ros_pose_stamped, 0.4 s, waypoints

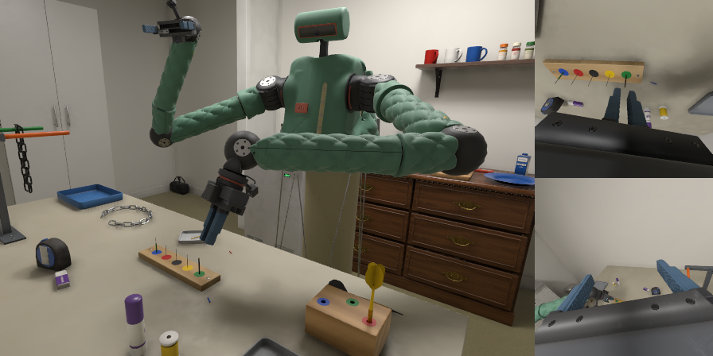R 677 -254 1420, 89 43 -17, 42 -90 -7, 110. L 899 120 915, 43 -14 -89, 31 95 0, 13. Camera 1361 574 1210, -81 -53 -24, -55 84 2
right_pose: {position: {x: 0.6766, y: -0.2543, z: 1.4204}, orientation: {x: -0.750, y: -0.144, z: -0.625, w: 0.164}}
right_gripper: {position: 0.1100}
left_pose: {position: {x: 0.8994, y: 0.1197, z: 0.9150}, orientation: {x: 0.151, y: 0.960, z: -0.038, w: 0.232}}
left_gripper: {position: 0.0131}

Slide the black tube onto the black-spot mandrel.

right_pose: {position: {x: 0.6768, y: -0.2541, z: 1.4201}, orientation: {x: -0.750, y: -0.144, z: -0.625, w: 0.163}}
left_pose: {position: {x: 0.9231, y: 0.1145, z: 0.8674}, orientation: {x: 0.151, y: 0.954, z: -0.040, w: 0.254}}
